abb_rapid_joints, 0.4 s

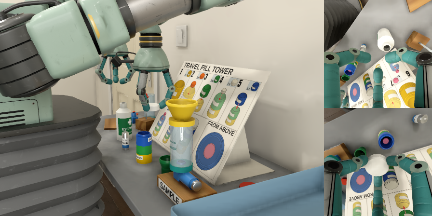R joints 113 19 -100 115 -100 95 -145, 390 -31 171, 0 0 -100, 87 49 0, 37, tips 0 -29 146, 22 12 145, -23 13 145. L joints 124 44 -112 120 -97 97 104, 406 199 199, 0 0 -100, 45 89 0, 28, tips 0 22 132, 19 -11 132, -19 -11 132. Torso joints 334. Base. Camera -51 -686 340, 57 79 -22, 81 -59 0
T_ROB_R: MoveAbsJ [112.6,19.0,-99.6,115.2,-100.2,95.3,-145.5], vmax, fine, tool0;
T_ROB_R: g_MoveTo 37.5;
T_ROB_R: Set_thumb [0.0,-28.6,145.6];
T_ROB_R: Set_index [22.4,12.5,145.2];
T_ROB_R: Set_middle [-22.5,13.0,145.0];
T_ROB_L: MoveAbsJ [124.5,43.7,-111.8,120.4,-97.1,96.8,103.9], vmax, fine, tool0;
T_ROB_L: g_MoveTo 28.0;
T_ROB_L: Set_thumb [0.0,22.2,132.3];
T_ROB_L: Set_index [19.1,-10.8,132.4];
T_ROB_L: Set_middle [-19.0,-10.9,132.3];
Set_torso [334.5];
Set_base [0.0,0.0,0.0];

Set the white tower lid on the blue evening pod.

T_ROB_R: MoveAbsJ [107.4,13.7,-102.4,115.4,-104.6,90.1,-152.1], vmax, fine, tool0;
T_ROB_R: g_MoveTo 22.5;
T_ROB_R: Set_thumb [0.0,-6.6,135.6];
T_ROB_R: Set_index [-1.9,-3.1,131.1];
T_ROB_R: Set_middle [1.1,-2.5,131.4];
T_ROB_L: MoveAbsJ [124.5,43.7,-111.8,120.5,-97.0,96.8,104.0], vmax, fine, tool0;
T_ROB_L: g_MoveTo 27.7;
T_ROB_L: Set_thumb [0.0,22.1,132.3];
T_ROB_L: Set_index [18.6,-11.3,132.6];
T_ROB_L: Set_middle [-19.0,-10.7,132.2];
Set_base [0.0,-0.1,0.0];
